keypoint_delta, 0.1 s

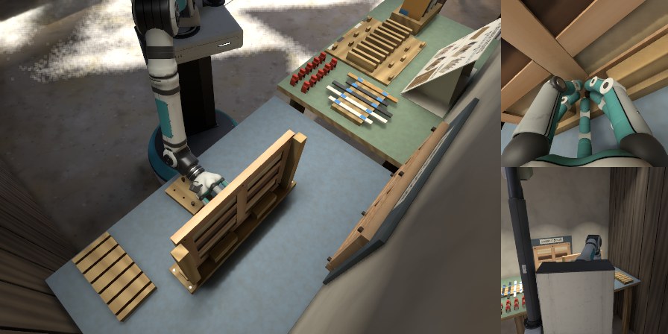R -23 868 377, 71 30 -64, -22 95 20, 22, tips 0 -17 147, 15 -6 147, 11 14 148, -12 19 149, -15 -5 146. Base. Camera 934, 4 85 53, 100 -5 0

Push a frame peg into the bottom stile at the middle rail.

R506502494498503501500494500t500500500i500500500m500499500r502496498l500500500 B500500500
